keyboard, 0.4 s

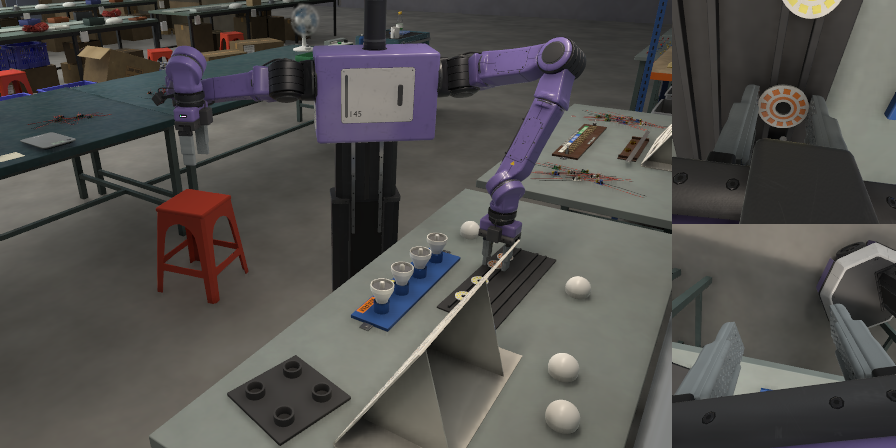R -344 443 1320, 0 100 0, 16 0 99, 75. L 415 740 1301, 0 100 0, -78 0 62, 42. Base. Camera 770, 0 43 90, 100 1 0

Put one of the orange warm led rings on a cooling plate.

L> a45 r50 s29 x6
